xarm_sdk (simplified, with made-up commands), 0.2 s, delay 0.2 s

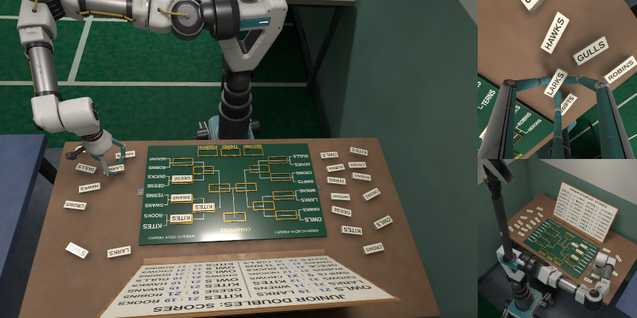R 342 -524 824, 0 0 -100, -100 -3 0, 28, tips 0 -21 199, 17 11 199, -16 11 199. Base. Camera 887 -286 1743, -47 18 -87, 23 97 8
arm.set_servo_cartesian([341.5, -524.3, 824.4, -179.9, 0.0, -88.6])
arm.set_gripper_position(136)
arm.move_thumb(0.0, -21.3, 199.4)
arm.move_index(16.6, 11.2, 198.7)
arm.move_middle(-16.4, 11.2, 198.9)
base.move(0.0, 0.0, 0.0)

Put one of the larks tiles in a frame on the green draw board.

arm.set_servo_cartesian([366.9, -458.8, 854.5, -179.8, 0.0, -89.6])
arm.set_gripper_position(63)
arm.move_thumb(0.0, -12.6, 197.1)
arm.move_index(11.5, 4.8, 196.8)
arm.move_middle(-11.9, 5.3, 197.1)
base.move(-0.1, 0.0, 0.0)
